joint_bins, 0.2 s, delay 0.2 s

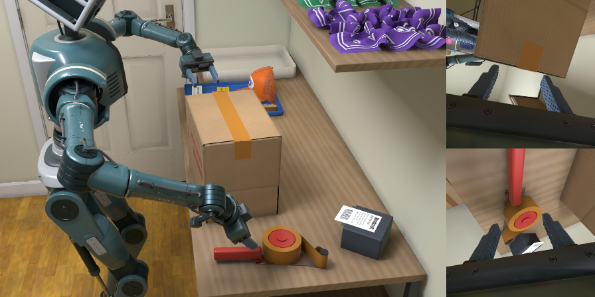R joints 88 88 -110 90 119 -41 -20, 453 -478 929, 47 33 -82, -15 94 30, 70. L joints 68 71 -77 119 139 -33 -62, 423 118 1093, 21 -92 -33, 97 24 -4, 70. Torso joints 447. Base. Camera 247 -1497 1828, 12 84 -53, 99 -15 -1

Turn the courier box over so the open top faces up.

119 121 131 115 171 114 81 162 115 122 132 116 144 120 116 162 128 128 128 128
